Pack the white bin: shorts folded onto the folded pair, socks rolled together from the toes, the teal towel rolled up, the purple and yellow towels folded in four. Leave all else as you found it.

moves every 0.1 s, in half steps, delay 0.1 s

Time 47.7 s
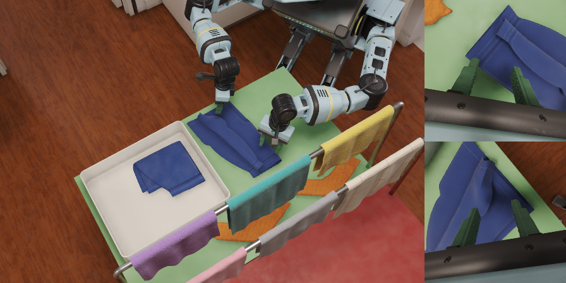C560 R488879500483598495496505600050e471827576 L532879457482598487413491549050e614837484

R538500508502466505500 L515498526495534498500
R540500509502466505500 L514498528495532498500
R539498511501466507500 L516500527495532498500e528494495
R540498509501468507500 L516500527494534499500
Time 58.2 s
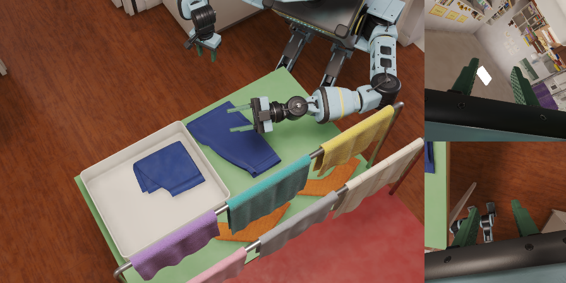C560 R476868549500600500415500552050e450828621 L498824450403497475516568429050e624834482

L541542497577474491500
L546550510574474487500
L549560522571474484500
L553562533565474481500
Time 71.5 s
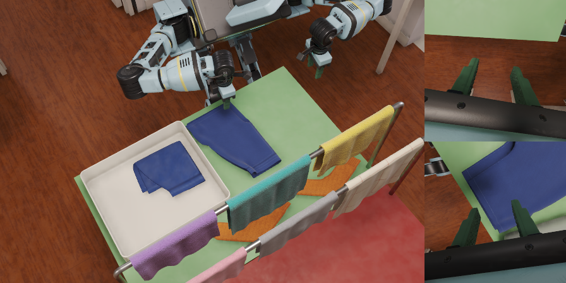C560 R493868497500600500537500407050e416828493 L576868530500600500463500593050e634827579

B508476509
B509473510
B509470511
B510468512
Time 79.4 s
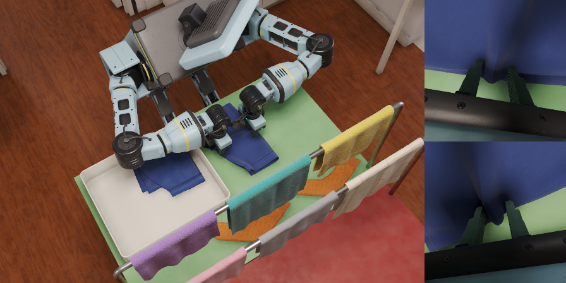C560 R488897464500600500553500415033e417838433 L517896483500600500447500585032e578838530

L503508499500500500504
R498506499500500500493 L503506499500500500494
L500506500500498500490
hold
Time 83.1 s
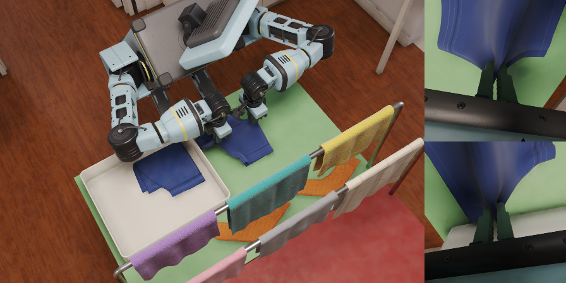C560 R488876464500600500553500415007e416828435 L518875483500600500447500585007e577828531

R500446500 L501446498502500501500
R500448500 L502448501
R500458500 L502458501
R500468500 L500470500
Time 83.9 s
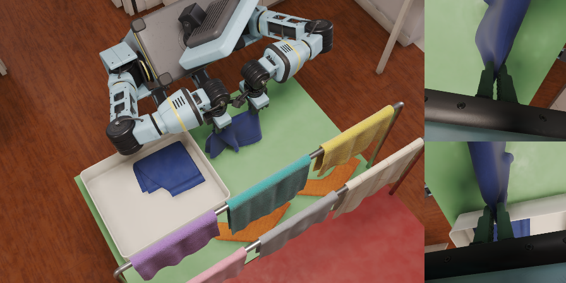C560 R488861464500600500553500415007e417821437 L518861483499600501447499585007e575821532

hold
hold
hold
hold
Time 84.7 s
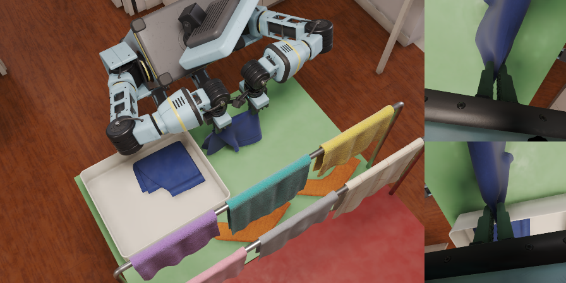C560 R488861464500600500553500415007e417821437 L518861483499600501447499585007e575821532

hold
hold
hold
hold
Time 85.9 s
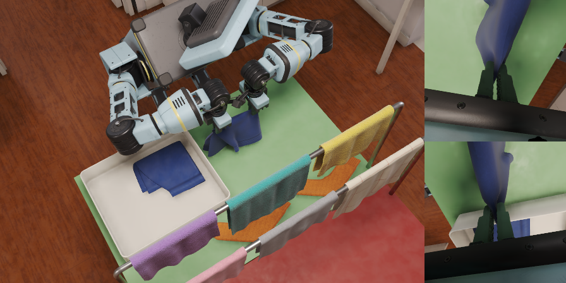C560 R488861464500600500553500415007e417821437 L518861483499600501447499585007e575821532

hold
hold
hold
hold
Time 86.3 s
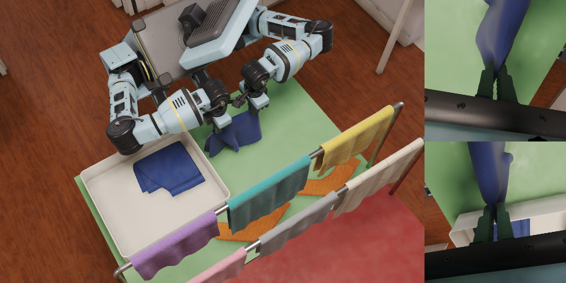C560 R488861464500600500553500415007e417821437 L518861483499600501447499585007e575821532

hold
hold
hold
R503488497498500499500 L502488496499500497500
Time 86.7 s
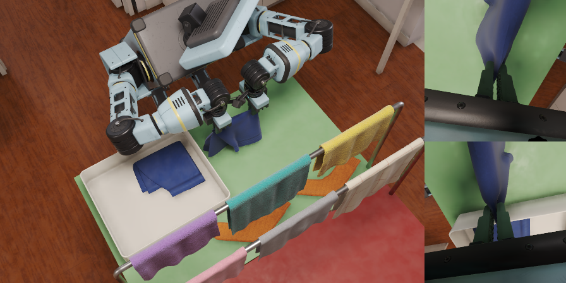C560 R488861464500600500553500415007e417821437 L518861483499600501447499585007e575821532

R505474494496500498500 L505474494497500497500
R507458490495500498500e500474511 L507458490494500495500e491472505
R508448486494500495500e499468513 L508448488492500494500e488466508
R508444486492500494500e501470513 L508444486492500494500e489470506
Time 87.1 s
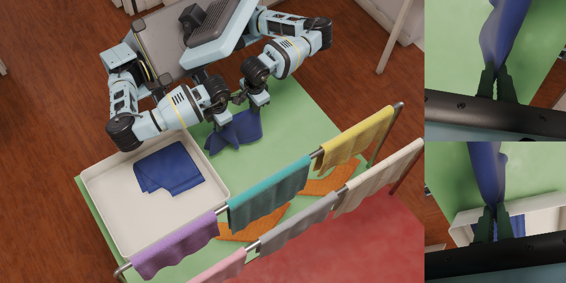C560 R489855463501600497553496415007e417818438 L519854481502600497447503585007e574818532

R508444486492500494500e503472512 L508446486492500494500e487472505
R511444485494500495500e504472515 L508446486492500494500e487470505
R510446487493500497500 L508446486493500497500
R507456490493500497500 L507456490495500498500
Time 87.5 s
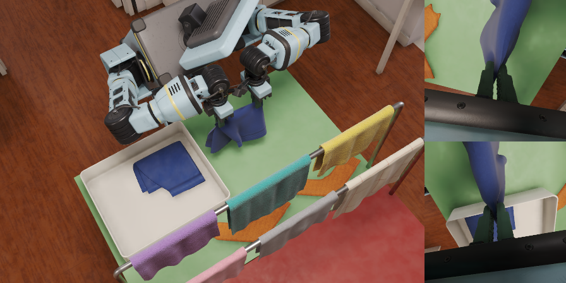C560 R491842459505599491553490416007e417811441 L521842478506599491447511584007e571811533

R506468492495500496500 L503470493495500496500
R502484495 L502484495497500497500
hold
hold
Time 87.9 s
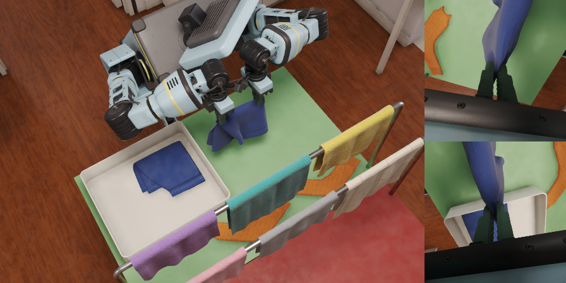C560 R492836458508599489553486416007e418808443 L521836476508599489447514584007e569808533

hold
hold
hold
hold
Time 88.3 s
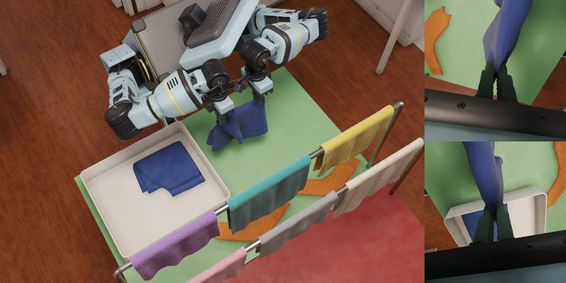C560 R492836458508599489553486416007e418808443 L521836477508599489447514584007e569808533

B500499500
B500495500
B500490500
B500485500
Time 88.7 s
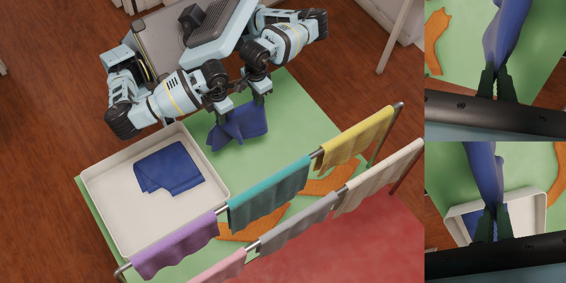C560 R491836457507599488553486416007e417808443 L521836476508599489447514584007e568808533

B500481500
B501477500
B501474500
B501471501
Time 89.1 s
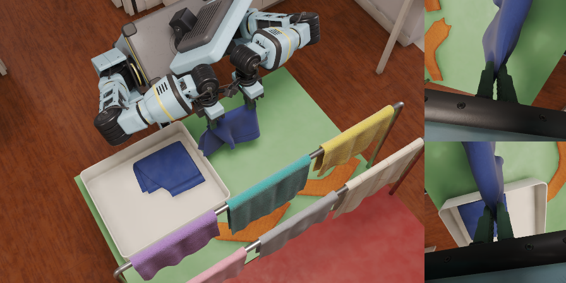C560 R483836453507599489553486416007e411808438 L513836471508599489447514584007e561808529

B500468501
B500466500
B501465500
B501464500
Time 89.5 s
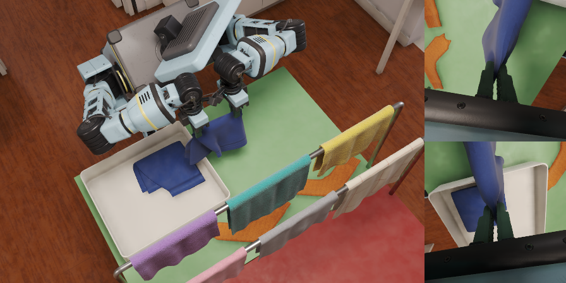C560 R471836445508599489553486416007e399808431 L500836464508599489447514584007e549808522

B501463500
B501463500
B500464501
B500466501
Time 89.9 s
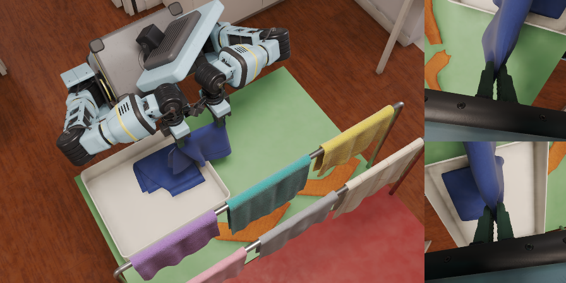C560 R457837436508599489553486416007e385808422 L487836455508599489447514584007e535808513

B501467500
B501469500
B501472500
B500476500
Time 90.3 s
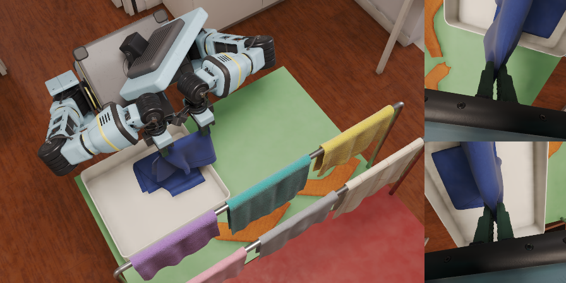C560 R445837428508599489553486416007e373808414 L475836447508599489447514584007e523808505

B500479500
B500483501
B500487501
B500491500
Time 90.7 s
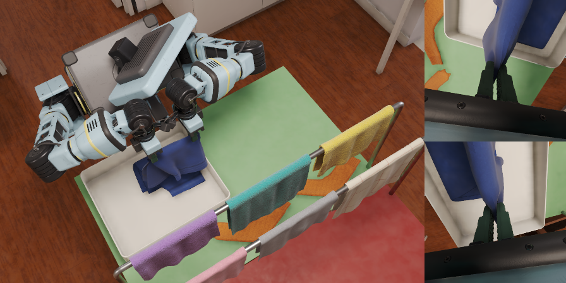C560 R438837424508599489553486416007e365808409 L467836443508599489447514584007e515808500

hold
hold
hold
hold
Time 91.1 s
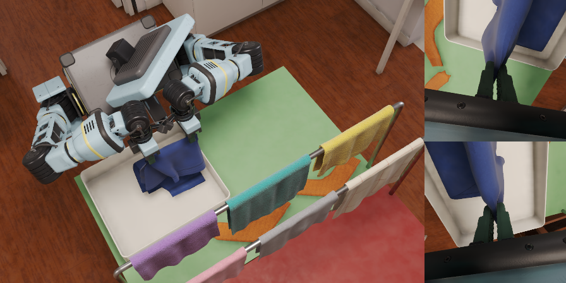C560 R437837423508599489553486416007e363808408 L466836442508599489447514584007e513808499

hold
hold
hold
hold
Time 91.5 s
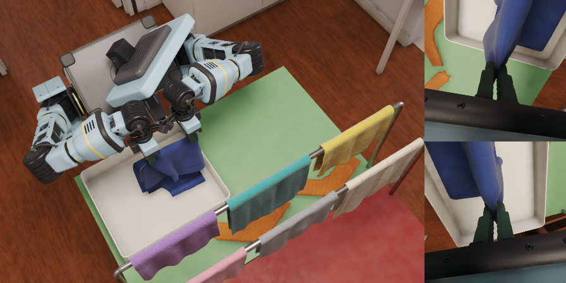C560 R437837423508599489553486416007e363808408 L466836442508599489447514584007e513808499

hold
hold
hold
hold
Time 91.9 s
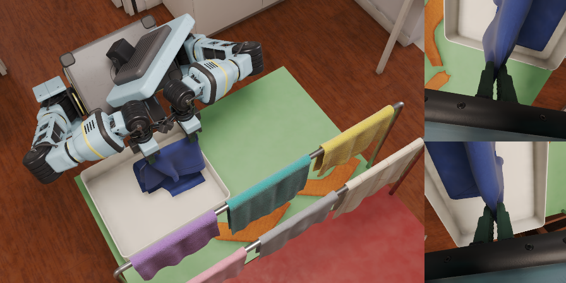C560 R437837423508599489553486416007e363808408 L466836442508599489447514584007e513808499

hold
hold
hold
hold
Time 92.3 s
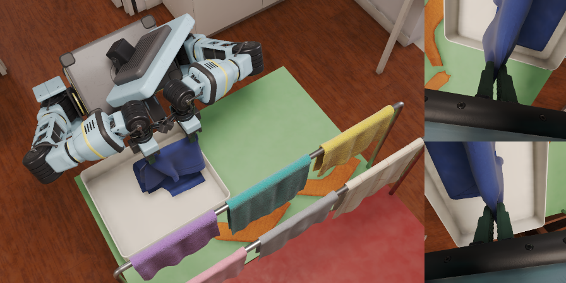C560 R437837423508599489553486416007e363808408 L466836442508599489447514584007e513808499

hold
hold
hold
hold
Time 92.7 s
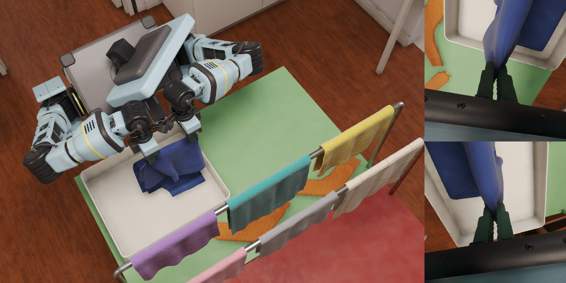C560 R437837423508599489553486416007e363808408 L466836442508599489447514584007e513808499

R502506495 L502506495
R505516489 L505516489
R506526483 L507526484
R507532479 L507532479
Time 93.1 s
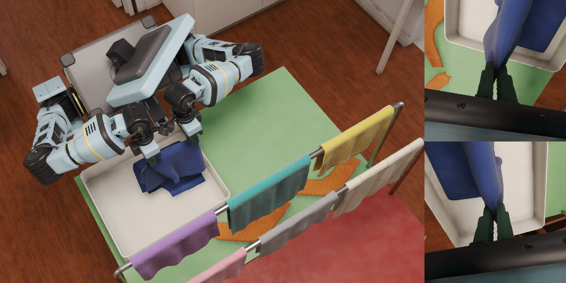C560 R437839422508599489553486416007e363809408 L467839440508599489447514584007e513809498

R508534477 L508534477
R507534479 L507536479
R505538485 L507538484
R503540488 L506540487497502501500
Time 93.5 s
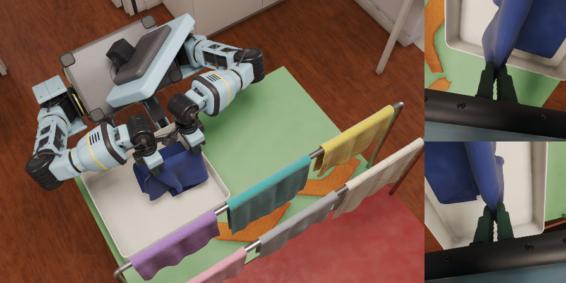C560 R439847417508599489553486416007e363814405 L469847436508599489447514584007e514814496

R500540496e494514493 L501542494
R498540504 L498540504e508512501
R493540510 L493538510
R490538513 L491538516
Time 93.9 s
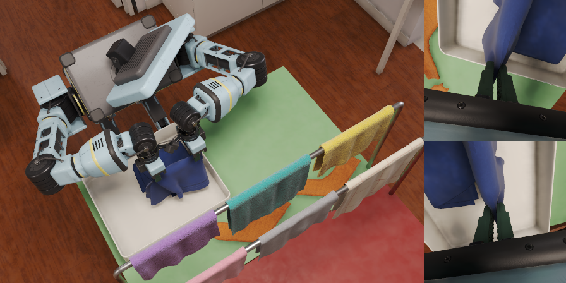C560 R439856417508599488553486416007e362818403 L469856435507599488447514584007e516818496

R488536517498502499500 L490538517
R487536518 L489536519
R486534522 L486532522498500499500
R485530524498500499500 L484530526
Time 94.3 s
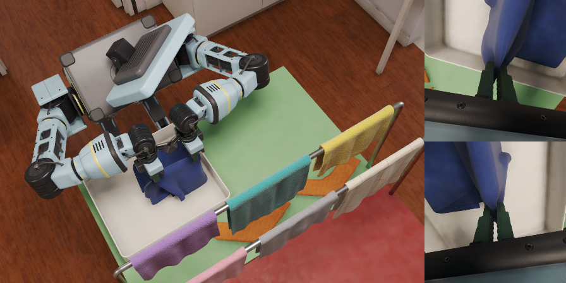C560 R436864420508599487552485416007e360822402 L466864439507599487447515584007e518822496

R483528528 L483528528498500499500
R483528528 L483526528
R481526527498500499500 L483526528499500497500e503500503
R481526527 L481526527e500500500
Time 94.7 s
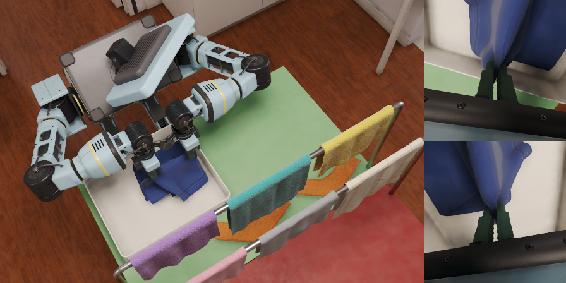C560 R433870426509599486552484416007e359824401 L462870445508599486447516584007e520824497

R481526527 L481524529498500499500e500502500
R483526528498500499500 L482526529498500499500
R483526528496500498500e498500499 L483526528498500499500
R482526529496500498500 L483526528496500498500
